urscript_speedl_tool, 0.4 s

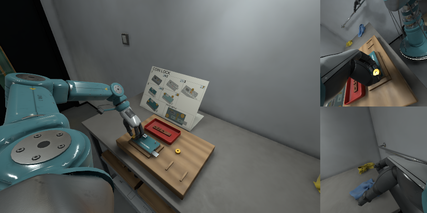R 443 343 -104, -16 53 83, 97 -6 22, 96, tips 15 -12 123, 21 106 124, 4 106 125. L -124 482 475, 0 100 0, -84 0 54, 19, tips 16 -31 123, 24 -65 125, 6 -64 125. Base. Head 55 34. Camera 570, 0 55 83, 100 0 0

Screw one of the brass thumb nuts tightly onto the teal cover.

speedl(in_tool([0.000, 0.000, 0.000, 0.00, 0.00, 0.00]), a=5) # right
rq_move(0) # right
set_thumb([0.000, 0.000, 0.000]) # right
set_index([0.000, 0.000, 0.000]) # right
set_middle([0.000, 0.000, 0.000]) # right
speedl(in_tool([-0.001, -0.002, 0.001, -0.01, 0.01, 1.75]), a=5) # left
rq_move(251) # left
set_thumb([0.001, -0.019, -0.006]) # left
set_index([-0.001, 0.010, -0.003]) # left
set_middle([-0.002, 0.009, -0.004]) # left
set_base([0.000, 0.000, 0.000])
set_head([0.00, 0.00])
